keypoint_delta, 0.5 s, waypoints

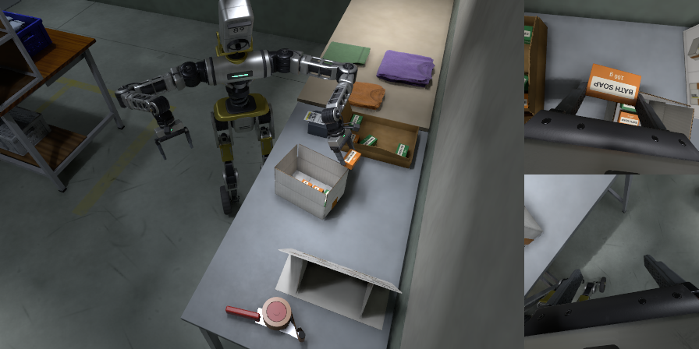R -401 1104 1040, 17 94 -29, -86 0 -51, 110. L 320 1174 1047, 41 87 -28, -57 0 -82, 82. Base. Camera 1411, -3 77 63, 100 4 0

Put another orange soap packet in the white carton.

R500500500500499500500500500 L416503422502499505495499486 B500500500
